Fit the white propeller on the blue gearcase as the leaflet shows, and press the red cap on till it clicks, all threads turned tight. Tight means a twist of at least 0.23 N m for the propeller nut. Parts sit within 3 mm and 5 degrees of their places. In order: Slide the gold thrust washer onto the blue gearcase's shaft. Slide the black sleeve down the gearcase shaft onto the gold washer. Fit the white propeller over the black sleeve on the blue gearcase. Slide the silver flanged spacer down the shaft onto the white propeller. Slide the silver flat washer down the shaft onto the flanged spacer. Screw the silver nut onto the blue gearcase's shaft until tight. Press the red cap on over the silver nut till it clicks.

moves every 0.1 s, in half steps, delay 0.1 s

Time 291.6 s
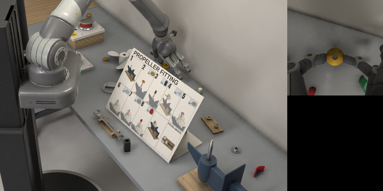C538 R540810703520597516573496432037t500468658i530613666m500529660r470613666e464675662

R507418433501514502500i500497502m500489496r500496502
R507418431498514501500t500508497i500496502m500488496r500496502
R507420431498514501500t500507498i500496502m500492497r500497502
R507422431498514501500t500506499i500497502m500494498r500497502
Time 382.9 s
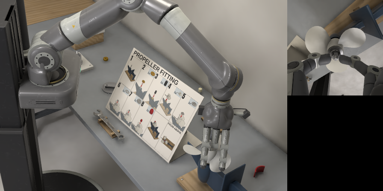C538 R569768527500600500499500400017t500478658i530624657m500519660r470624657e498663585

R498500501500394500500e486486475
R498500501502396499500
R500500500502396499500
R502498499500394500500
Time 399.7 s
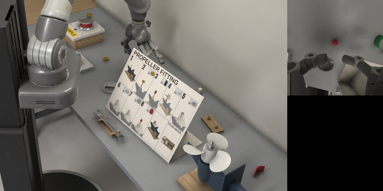C538 R503793690500600500581500442033t500471658i530624657m500527660r470623659e445653652

R502510499
R500526500
R500546500
R502564499
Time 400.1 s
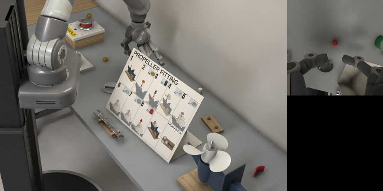C538 R503795690500600500581500442033t500471658i530624657m500527660r470623659e446654653

R501572498
R501566498499500498500
R499552498
R499540498
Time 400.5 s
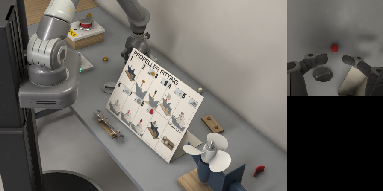C538 R503810690500600500581500442033t500471658i530624657m500527660r470623659e451663659

R500534500
R500532500
R500530500
R499530498
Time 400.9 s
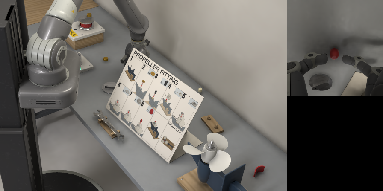C538 R503819690500600500581500442033t500471658i530624657m500527660r470623659e454668662

R499522498
hold
hold
hold
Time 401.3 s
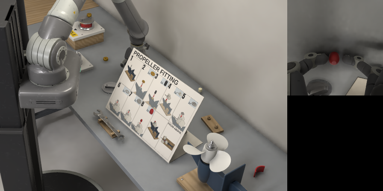C538 R503823689500600500581500442033t500471658i530624657m500527660r470623659e456671663

Rt500502500m500499500r500502498
Rt500506500m500495500
hold
Rm500495500
Rt500503500m500495500
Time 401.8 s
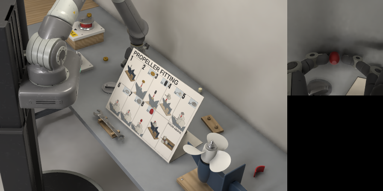C538 R503823689500600500581500442025t500475658i530624657m500523660r470622659e456671663

Rm500495500
Rt500500499m500496498r500502498
Rt500504497i500496504m500490495r500499501
Rt500509495i500493506m500484491r500496504
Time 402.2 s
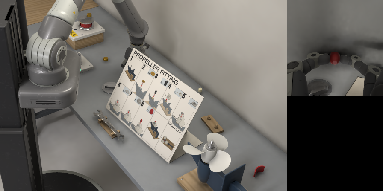C538 R503823689500600500581500442020t500476658i530624657m500520661r470622660e456671663

Rt500510495i500492506m500483491r500492506
Rt500512494i500492506m500482491r500491507
Ri500492506r500492506
Ri500492505r500492505
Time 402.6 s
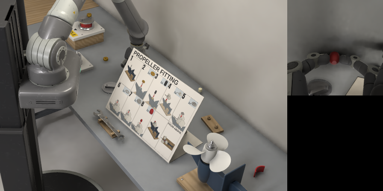C538 R503823689500600500581500442018t500477657i530616664m500518659r470615665e456671663

Ri500492505r500495504
R500496500t500512494i500492505r500494504
R498488501i500492505r500493504
R500474500i500492505r500495503
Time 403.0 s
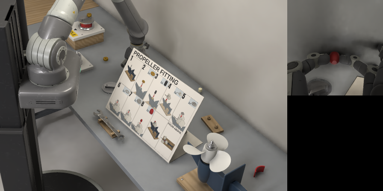C538 R503822689501600499581499442018t500477658i530608669m500518660r470610669e455670663

R502458499i500492504r500496502
R511444488i500492504r500496502
R524432474501504502500
R539426462501508502500i500496502r500496502e494456464
